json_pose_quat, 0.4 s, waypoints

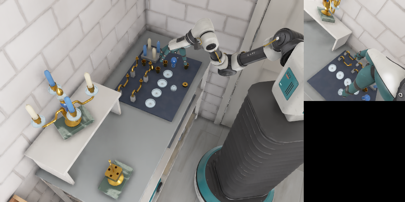R 462 -310 332, 11 9 -99, 95 -30 8, 96, tips 15 -12 123, 24 105 124, 6 106 125, -10 40 66, -21 39 60. Base. Camera 671 572 1272, -7 -57 -82, -99 12 -1
{"arm": {"position": [0.462, -0.310, 0.332], "rotation": [0.004, -0.804, -0.590, -0.071], "gripper": 0.096, "thumb": [0.015, -0.012, 0.123], "index": [0.024, 0.105, 0.124], "middle": [0.006, 0.106, 0.125], "ring": [-0.010, 0.040, 0.066], "little": [-0.021, 0.039, 0.060]}, "base": [0.000, 0.000, 0.000]}

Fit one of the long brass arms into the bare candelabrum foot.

{"arm": {"position": [0.461, -0.310, 0.333], "rotation": [0.003, -0.804, -0.590, -0.072], "middle": [0.005, 0.106, 0.125]}, "base": [0.014, 0.002, 0.125]}
